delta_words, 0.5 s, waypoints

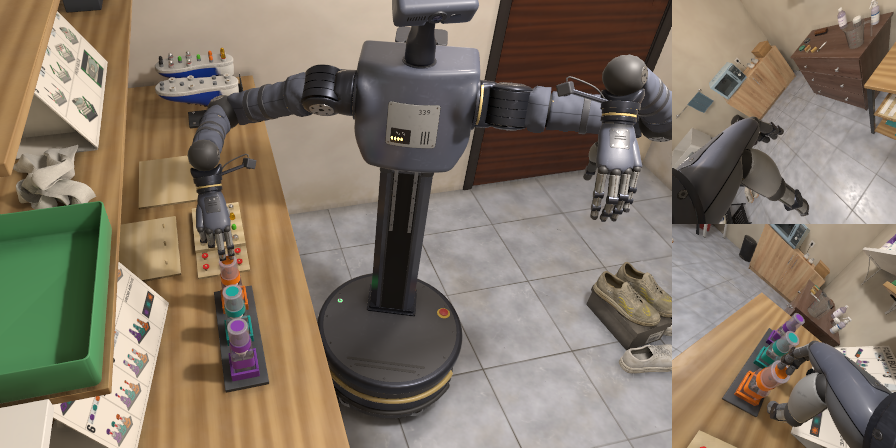R -258 997 1004, 1 100 -3, 23 -3 -97, 50, tips 15 14 124, 25 79 127, 6 79 126, -10 40 66, -21 39 60. L 498 713 865, 0 100 0, 15 0 99, 96, tips 15 12 123, 21 -106 124, 4 -106 125, -13 -107 122, -28 -104 102. Base. Camera 1184, 1 68 74, 100 -1 0

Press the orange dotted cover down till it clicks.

R up 8 tipaway 1 close 1t500500500i500500499m500499500r500500499l500500500 L right 1 away 1 B500500500
